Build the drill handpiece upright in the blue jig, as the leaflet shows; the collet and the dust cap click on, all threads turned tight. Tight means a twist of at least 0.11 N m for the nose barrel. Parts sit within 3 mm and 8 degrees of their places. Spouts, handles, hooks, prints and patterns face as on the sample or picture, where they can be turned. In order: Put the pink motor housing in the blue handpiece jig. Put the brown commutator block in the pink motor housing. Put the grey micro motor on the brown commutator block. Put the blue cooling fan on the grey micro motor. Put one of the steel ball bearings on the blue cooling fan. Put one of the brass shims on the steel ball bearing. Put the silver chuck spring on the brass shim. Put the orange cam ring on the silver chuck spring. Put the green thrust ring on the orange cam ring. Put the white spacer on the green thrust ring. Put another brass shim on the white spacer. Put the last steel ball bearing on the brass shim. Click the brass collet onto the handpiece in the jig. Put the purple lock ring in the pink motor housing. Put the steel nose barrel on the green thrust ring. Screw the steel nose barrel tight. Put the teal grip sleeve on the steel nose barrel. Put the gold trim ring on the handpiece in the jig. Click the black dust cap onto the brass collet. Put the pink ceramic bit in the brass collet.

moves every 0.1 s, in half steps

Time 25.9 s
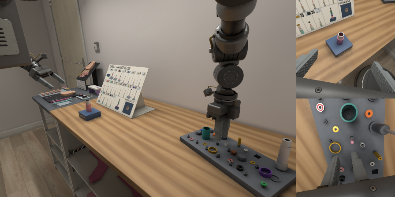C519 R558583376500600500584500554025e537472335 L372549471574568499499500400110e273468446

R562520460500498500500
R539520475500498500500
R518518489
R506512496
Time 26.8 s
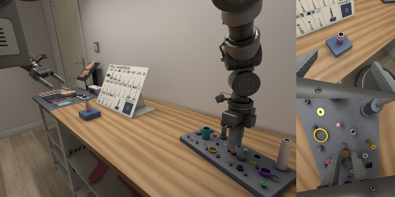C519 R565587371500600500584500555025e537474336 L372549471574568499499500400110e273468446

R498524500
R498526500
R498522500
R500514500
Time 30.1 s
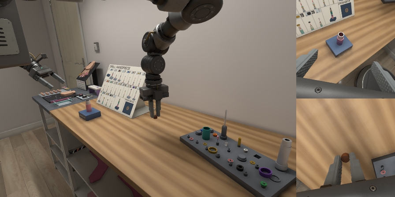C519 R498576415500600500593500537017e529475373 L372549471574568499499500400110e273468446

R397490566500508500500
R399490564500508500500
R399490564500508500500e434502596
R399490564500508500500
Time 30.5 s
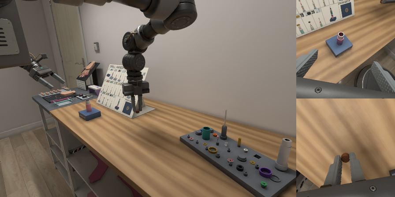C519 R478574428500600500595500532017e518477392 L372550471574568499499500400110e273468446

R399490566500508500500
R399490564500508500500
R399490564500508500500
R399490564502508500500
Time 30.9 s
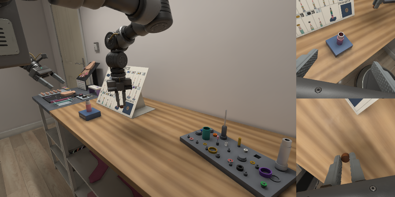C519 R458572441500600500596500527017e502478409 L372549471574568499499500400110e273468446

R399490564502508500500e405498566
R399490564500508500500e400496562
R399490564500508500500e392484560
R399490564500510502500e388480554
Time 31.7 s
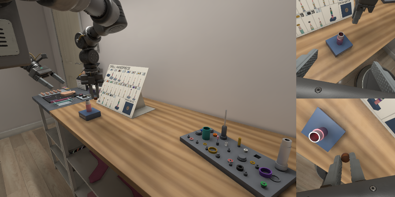C519 R419568467500600500599500515017e460475429 L372549471574568499499500400110e273468446

R422494549500506500500
R443494538502506500500
R465496525
R481498513
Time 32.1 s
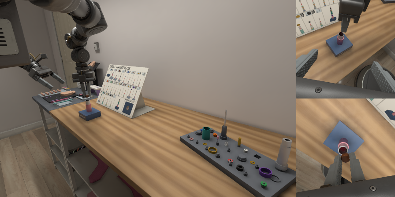C519 R406567475500600500599500511017e441476430 L372550471574568499499500400110e273468446

R494498506
hold
hold
hold
R500510500
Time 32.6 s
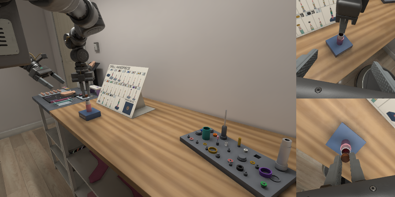C519 R405567476500600501599500511017e440476430 L372549471574568499499500400110e273468446

R500520500
R500532498
R500534500
R500528500
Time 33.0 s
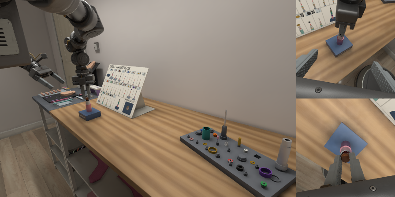C519 R406572476500600500599500511017e438480430 L372549471574568499499500400110e273468446

R500518500
hold
hold
hold
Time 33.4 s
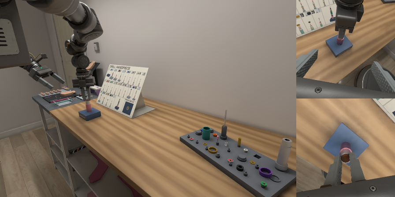C519 R405574476500600501599500511017e437481430 L372549471574568499499500400110e273468446

R500500500500500500510
R500500500500500500507
hold
hold
R502498498
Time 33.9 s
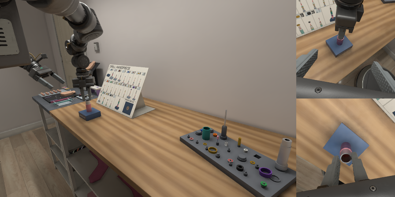C519 R405574476500600501599500511024e437481430 L372549471574568499499500400110e273468446

R504488498
R512478494
R537476481
R565478468
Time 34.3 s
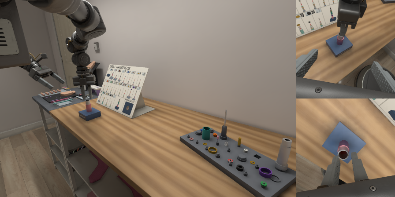C519 R408571475500600501599499511024e443479430 L372549471574568499499500400110e273468446

R592484455e622480495
R604488450e629480485
R608490448
R606492446498502500487
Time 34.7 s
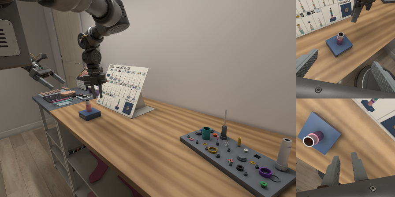C519 R425569467500600501599500511024e468476427 L372550471574568499499500400110e273468446

R606490448
R606492448
R608490448e602484450
R608492448e596482446
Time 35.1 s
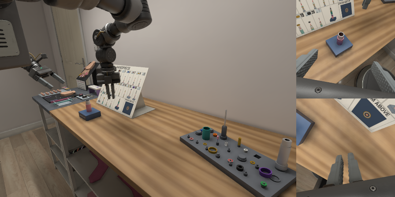C519 R445567456500600501599500511011e490474418 L372549471574568499499500400110e273468446

R608492446
R606492446
R604490448
R608490448
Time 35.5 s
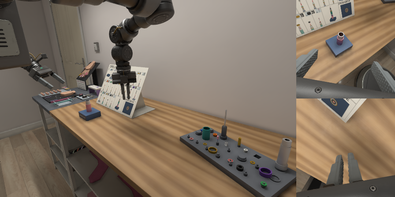C519 R467565446500600500599500511011e508471405 L372549471574568499499500400110e273468446

R608492448e573486423
R606492448e567484419
R606492448e561484416
R606490448e555488418
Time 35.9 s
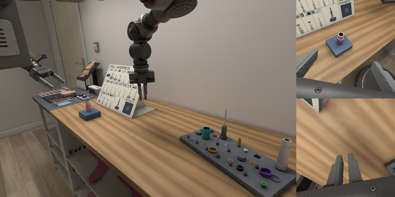C519 R490563434500600501599500511011e521468389 L372549471574568499499500400110e273468446

R608490448e549486418
R606492448
R606492448
R606492448
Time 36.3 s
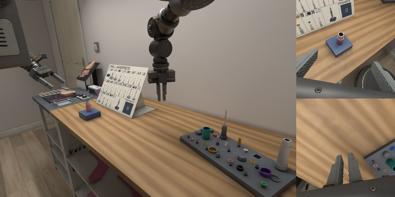C519 R511562424500600500599500511011e530466372 L372549471574568499499500400110e273468446

R608490448500502500500
R608490448
R608492448
R606492448
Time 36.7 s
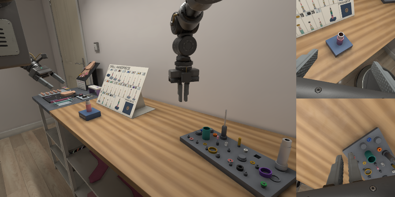C519 R532560413499600500600501510011e535466358 L372549471574568499499500400110e273468446

R606490448e510492454 Le500500502
R606490448
R604492450
R600496452
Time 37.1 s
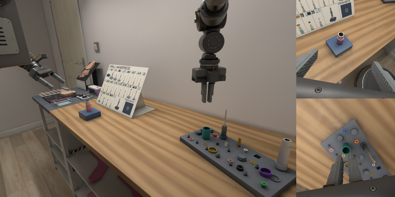C519 R553558403499600500600501510011e536465349 L372549471574568499499500400110e273468446

R582502461
R561510470
R535514483
R516514493
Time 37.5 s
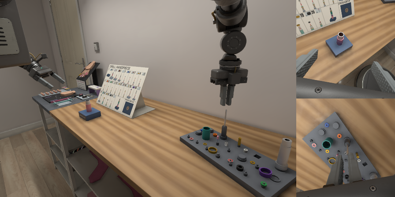C519 R566560396499600501600501510011e537467349 L372549471574568499499500400110e273468446

R504508498
hold
hold
R498510500
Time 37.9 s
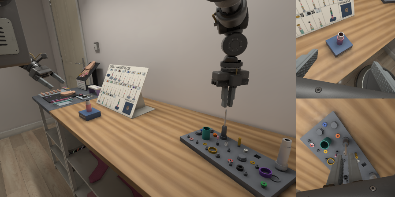C519 R567561396500600500600500510011e536467349 L372549471574568499499500400110e273468446

R498524500
R500544500
R502558502
R500562500498500500500
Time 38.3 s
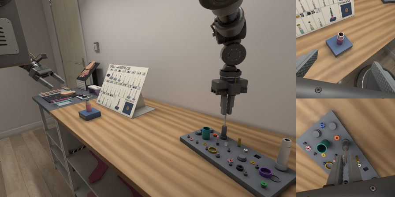C519 R567570396500600500600500510011e536470352 L372549471574568499499500400110e273468446

R500556500
R500548500
R500540500
R498528500
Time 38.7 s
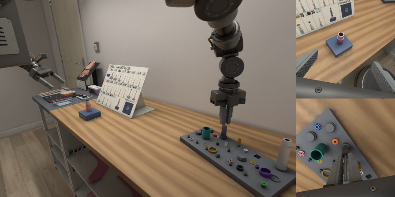C519 R567579396500600499600500510011e535475356 L372549471574568499499500400110e273468446

R498516500
R500508502
R500502500
hold
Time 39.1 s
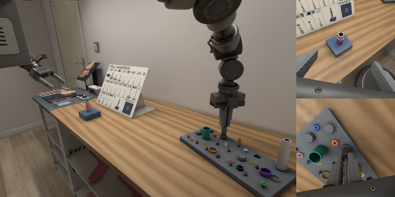C519 R567581396500600499600500510011e534477357 L372549471574568499499500400110e273468446

R500498498500500500489
Re500494500
hold
hold
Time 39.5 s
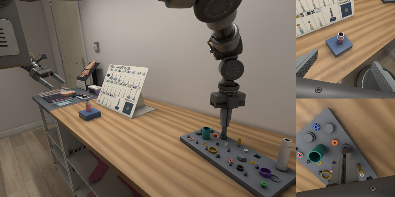C519 R567581396500600500600500510004e534476357 L372549471574568499499500400110e273468446

hold
R500500500
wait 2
R500490500
R500476500
R498456500
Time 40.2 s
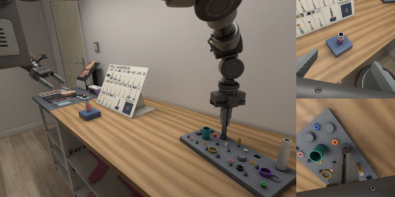C519 R567579396500600500600500510004e535475356 L372549471574568499499500400110e273468446

R490442504
R471428513
R449422526
R423438537
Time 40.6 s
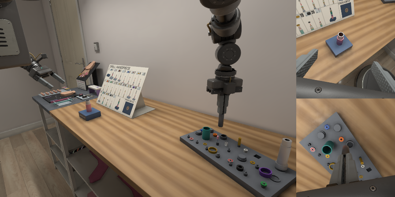C519 R562566399500600500600500510004e536469351 L372549471574568499499500400110e273468446

R404462546e500480506
R394482550e497486522 Le506494502
R392490554e493492536
R390494554e488496544
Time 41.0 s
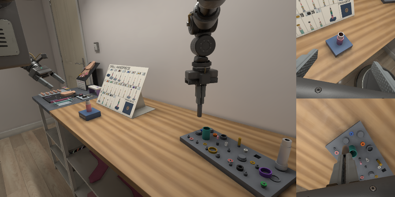C519 R543561408500600500600500510004e536466354 L372549471574568499499500400110e273467447

R392498552e488500554
R390496552e484496559
R392494552
R392494552
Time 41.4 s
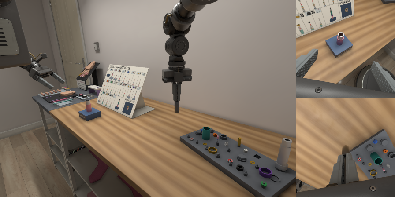C519 R521560419500600499600500510004e533465366 L372549471574568499499500400110e273467447

R392496552
R392496552
R390494552
R392494552e453496584
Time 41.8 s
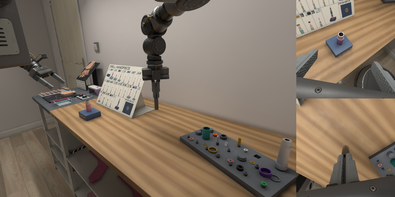C519 R500559429500600499600500510004e526466381 L372549471574568499499500400110e273467447

R392494552
R392494554
R390494552e433490585
R392494552502498500500e425480583 Le500500502
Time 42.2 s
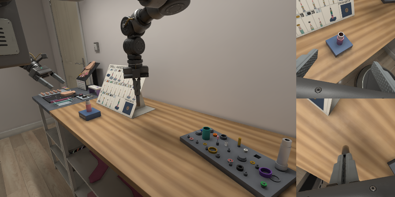C519 R479558440500600499600500510004e514466398 L372549471574568499499500400110e273467447

R394494552e423484577
R394494550e419498571
R392492552e413500569
R390496552e407502567 Le498504500
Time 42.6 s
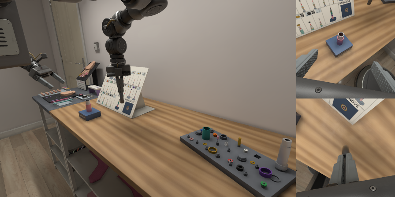C519 R457557450500600500599500511004e498464413 L372549471574568499499500400110e274466447

R392496552
R392496550
R392492552e390484548
R392496552e382482544
